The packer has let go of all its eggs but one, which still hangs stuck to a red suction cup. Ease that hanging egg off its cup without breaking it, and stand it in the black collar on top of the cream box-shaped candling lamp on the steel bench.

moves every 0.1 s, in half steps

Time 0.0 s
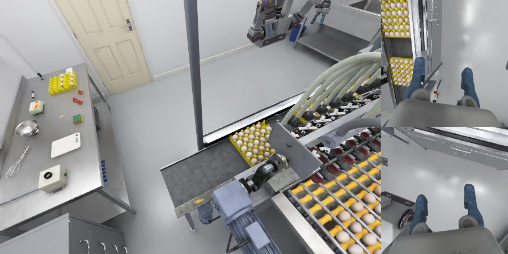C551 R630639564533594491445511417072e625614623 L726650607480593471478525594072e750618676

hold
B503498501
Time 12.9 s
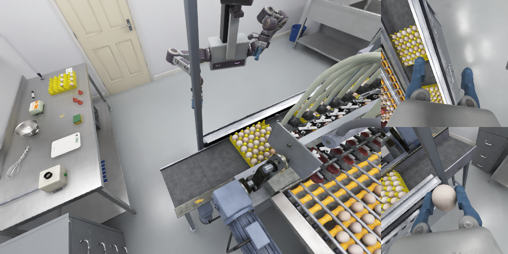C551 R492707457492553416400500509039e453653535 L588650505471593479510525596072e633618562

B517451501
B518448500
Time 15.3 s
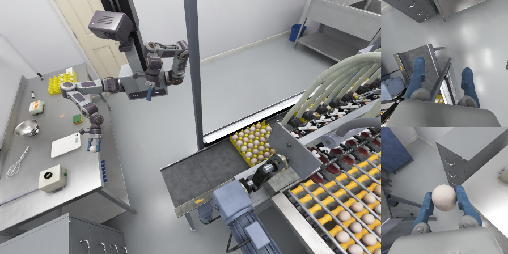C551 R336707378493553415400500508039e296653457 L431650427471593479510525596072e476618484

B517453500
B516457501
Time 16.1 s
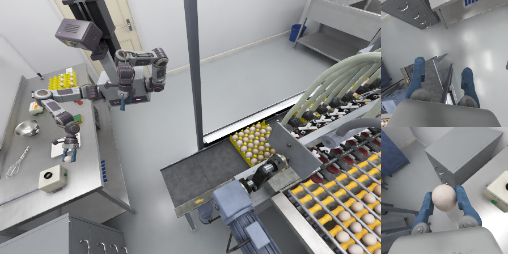C551 R306707363493553416400500508039e266653442 L401650412471593479510525596072e446618469

B505487500
B503492500
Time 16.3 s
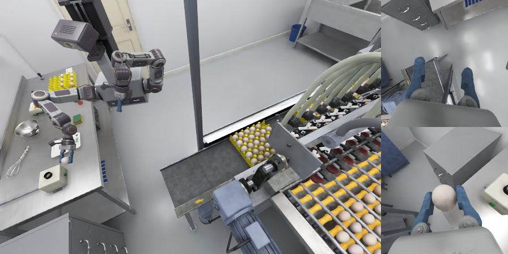C551 R303707362493553415400500508039e264653440 L399650410471593479510525596072e443618468

B501496500
hold
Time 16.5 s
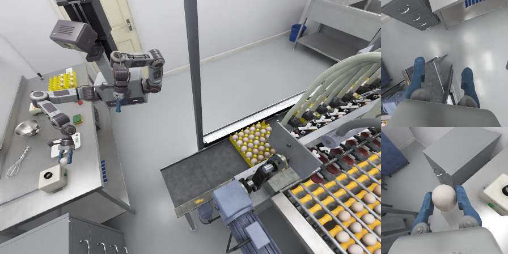C551 R302707361493553415400500508039e263653440 L398650410471593479510525596072e442618467

hold
hold
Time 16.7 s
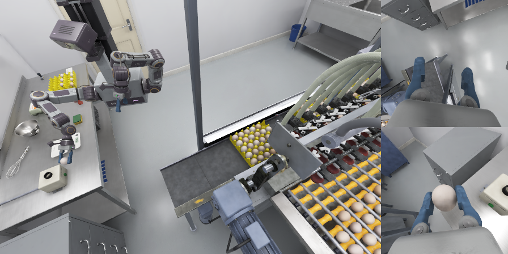C551 R302707361493553416400500508039e263653440 L398650410471593479510525596072e442618467

hold
R480508500497504500500
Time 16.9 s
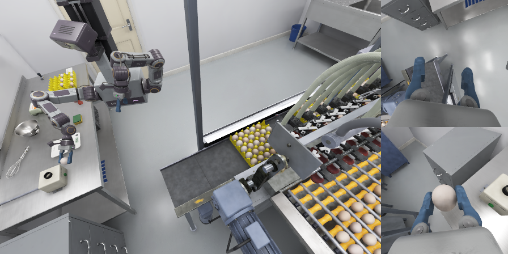C551 R302707361493553416400500508039e263653440 L398650410471593479510525596072e442618467

R457516501494506502500
R432526500490510503500
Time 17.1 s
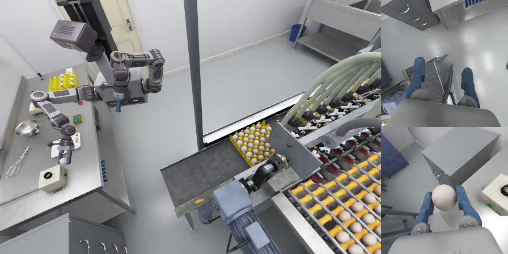C551 R300707361492552415400500509039e261655441 L398650410471593479510525596072e442618467

R417532501487512503500
R403538502485514504500
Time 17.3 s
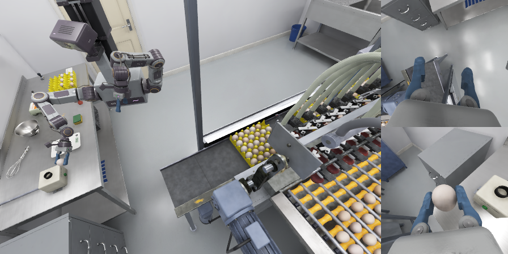C551 R292711361488549413401499514039e256660445 L398650410471593479510525596072e442618467

R394540501484514502500
R388542504482514504500
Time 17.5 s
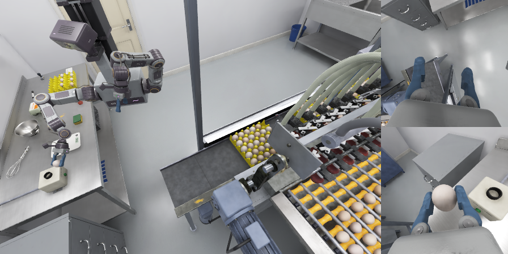C551 R283714361483545412402499518039e252667451 L398650410471593479510525596072e442618467

R386542503482516504500
R384544504481516505500
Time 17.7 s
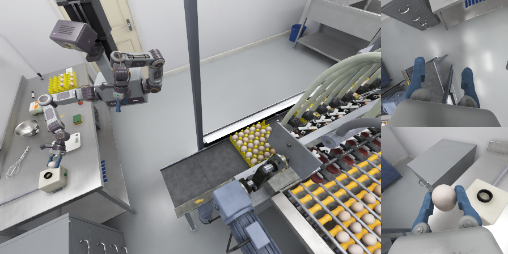C551 R275717361480541411402499521039e249675458 L398650410471593479510525596072e442618467

R386544503481516505500
R388542504481516505500
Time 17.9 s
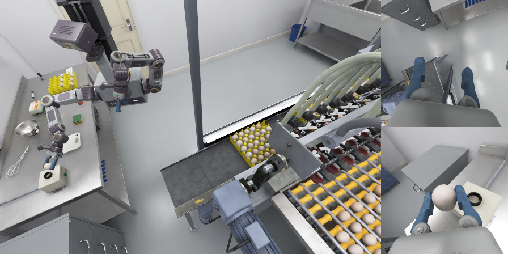C551 R262722361474535410404499527039e248679461 L398650410471593479510525596072e442618467

R397542502484516505500
R418548496488512504500
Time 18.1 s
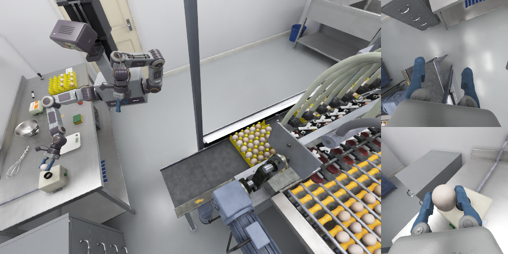C551 R255725362471531410405500531039e248679461 L398650410471593479510525596072e442618467

R443552489492508503500
R469550483494504502500
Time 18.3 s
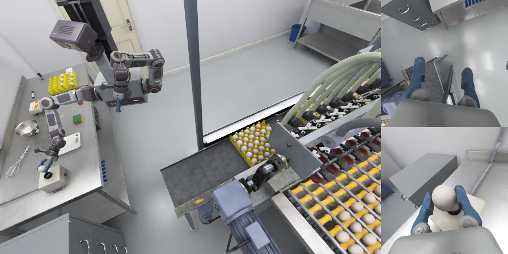C551 R246731361466527410406500535039e250676455 L398650410471593479509525596072e442618467

R486542483
R497530487
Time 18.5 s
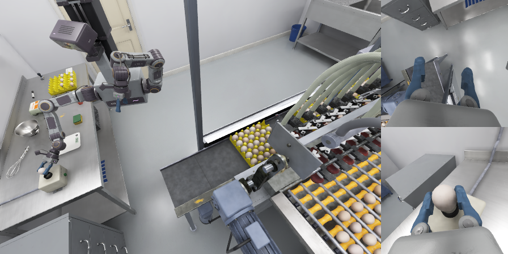C551 R244735359465525410407500536039e252676449 L398650410471593479510525596072e442618467

R501518492
hold
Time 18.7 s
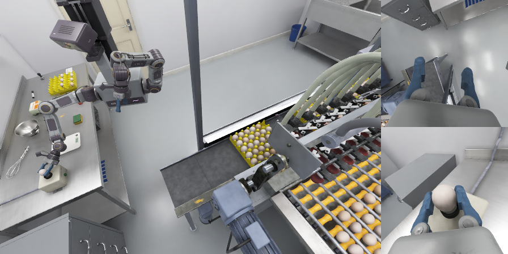C551 R244737358465525410407500536039e254676446 L398650410471593479510525596072e442618467

R502504499
hold
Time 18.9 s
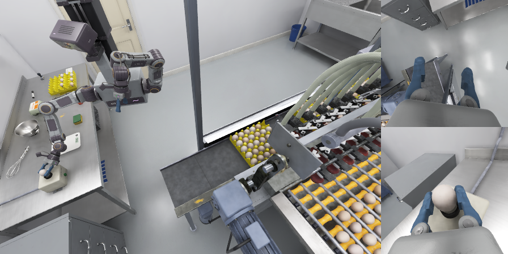C551 R245737358465526410407500536039e254676446 L398650410471593479510525596072e442618467

hold
hold
R500502500
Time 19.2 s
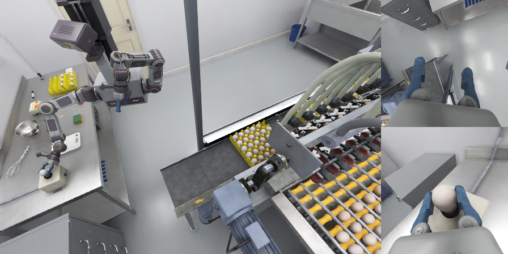C551 R245738358465526410407500536039e254676445 L398650410471593479510525596072e442618467

R497504500
R497508500
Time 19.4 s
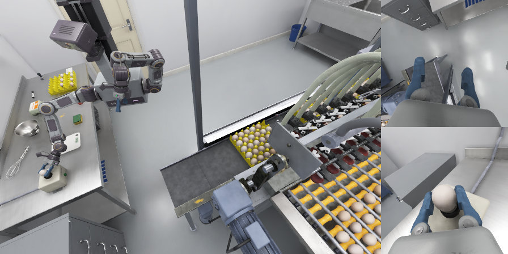C551 R244738358466526410407500536039e254676445 L398650410471593479510525596072e442618467

R497510500
R498510501
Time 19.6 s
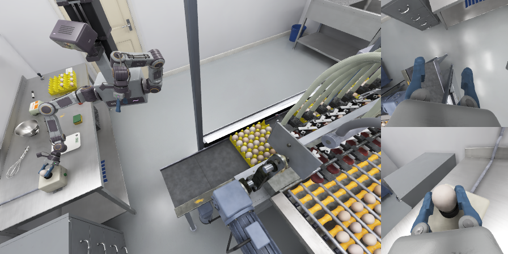C551 R244739358466526410407500536039e254676445 L398650410471593479510525596072e442618467

R500510500
R500508500
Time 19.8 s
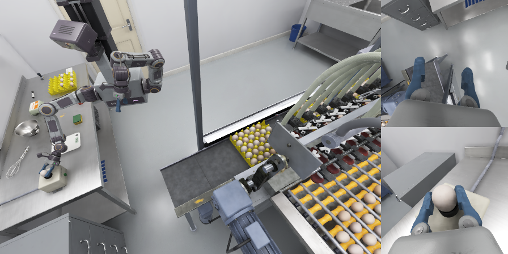C551 R244740358465526410407500536039e255677444 L398650410471593479510525596072e442618467

R500506500
R500504500
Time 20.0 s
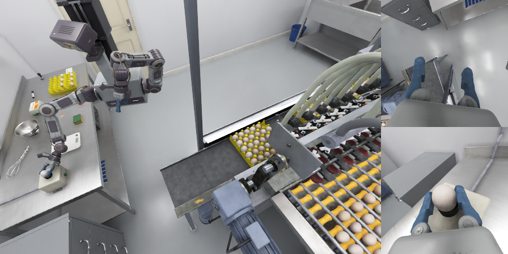C551 R244740358466525410407500536039e255677443 L398650410471593479510525596072e442618467

hold
R501504502
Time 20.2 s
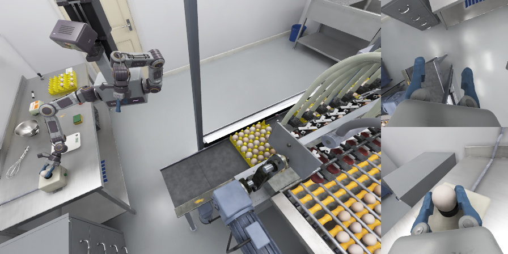C551 R244740358465525410407500536039e255677443 L398650410471593479510525596072e442618467

R500504503
R500506503
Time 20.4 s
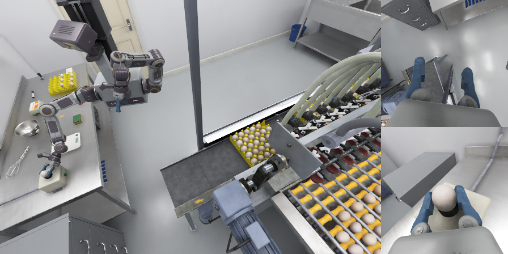C551 R244741358466525410407500536039e255677443 L398650410471593479510525596072e442618467

R500506503
R501500502
hold
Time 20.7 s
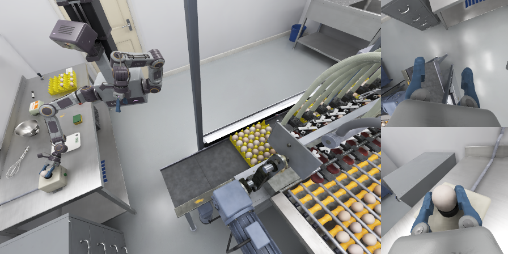C551 R244741358466525410407500536039e255677443 L398650410471593479510525596072e442618467

hold
hold
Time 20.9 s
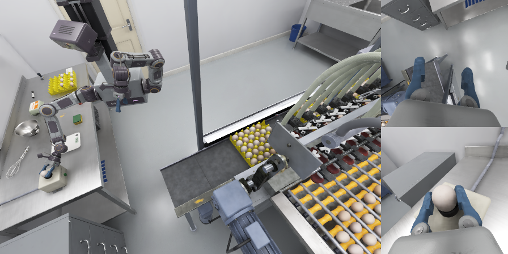C551 R244741358465525410407500536039e255677443 L398650410471593479510525596072e442618467

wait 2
R500500503500500500533
hold
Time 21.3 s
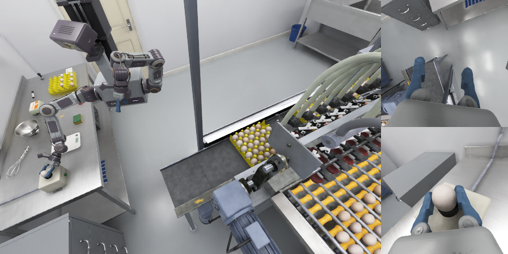C551 R244741358465525410407500536039e255677443 L398650410471593479510525596072e442618467

hold
hold
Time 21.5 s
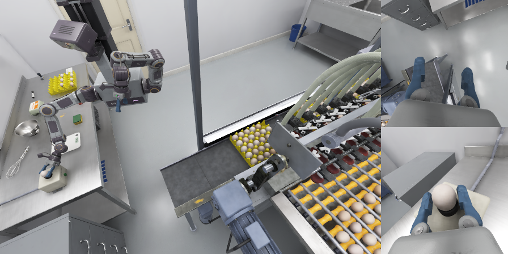C551 R244741358465525410407500536051e255677443 L398650410471593479510525596072e442618467

hold
hold
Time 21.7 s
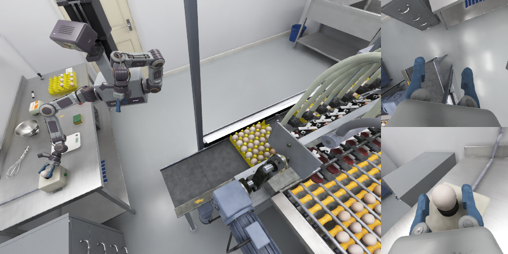C551 R244741358465525410407500536068e255677443 L398650410471593479510525596072e442618467

hold
hold
R501500502
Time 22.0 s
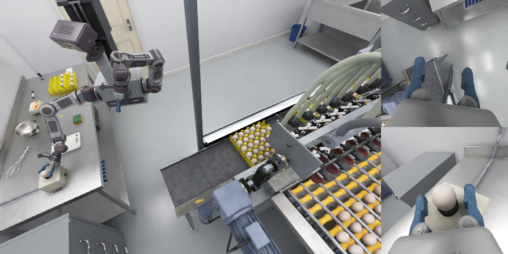C551 R244741358465525410407500536072e255677443 L398650410471593479510525596072e442618467

R505498509
R508494519
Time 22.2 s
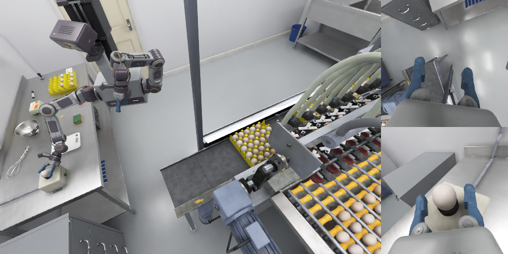C551 R244741359465525410407500536072e255677444 L398650410471593479510525596072e442618467

R510486533502500499500
R515480545
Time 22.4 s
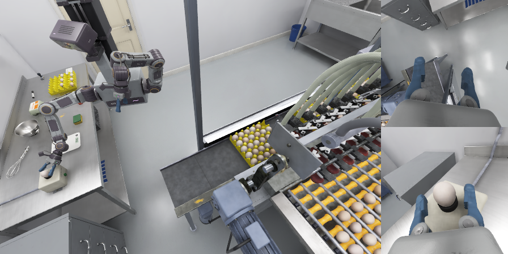C551 R245740362465526410407500536072e253677446 L398650410471593479510525596072e442618467

R516472553508500497500
R524466557515500493500e463566656
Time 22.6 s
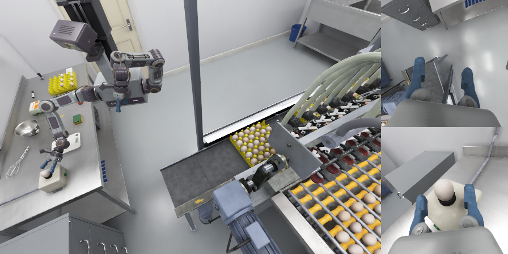C551 R246737366465528411407499536072e250677454 L398650410471593479510525596072e442618467

R532456557521498488500e480596673
R533448555526496487500e502590646
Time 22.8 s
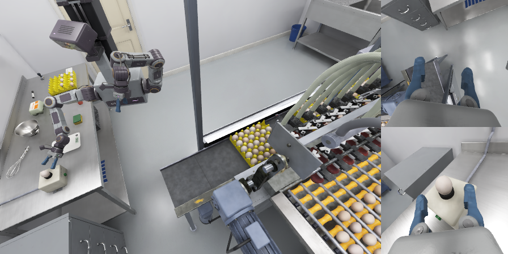C551 R249734371466535413407500537072e247685470 L398650410471593479510525596072e442618467

R522444551527496489500
R513450546524498491500
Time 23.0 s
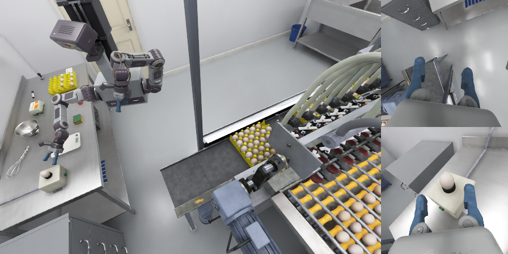C551 R252730375468541415407501536072e248691480 L398650410471593479510525596072e442618467

R508462537521500494500
R507472528516500495500
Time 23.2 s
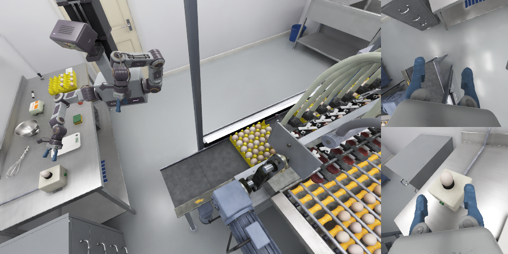C551 R253725380470549418406501535072e249693483 L398650410471593479510525596072e442618467

R502484519512502496500
hold
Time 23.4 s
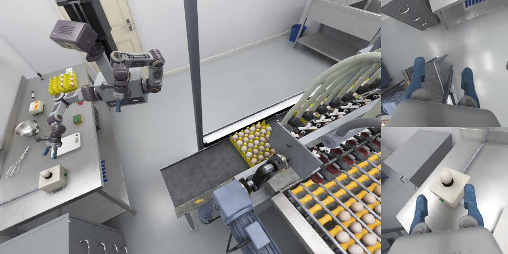C551 R253723382470552420406500535072e249692483 L398650410471593479510525596072e442618467

hold
hold
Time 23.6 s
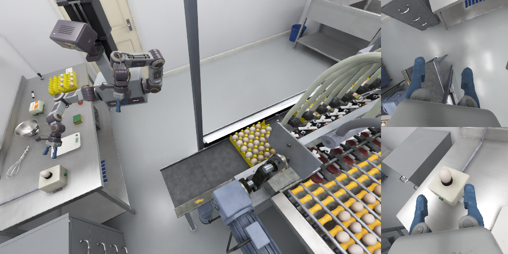C551 R253723382470553421407501536072e249692483 L398650410471593479510525596072e442618467

hold
hold
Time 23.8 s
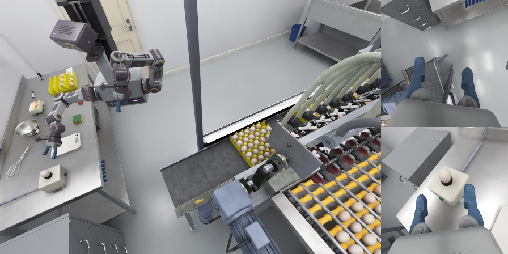C551 R253723382470554421407501536072e249692483 L398650410471593479510525596072e442618467

hold
hold
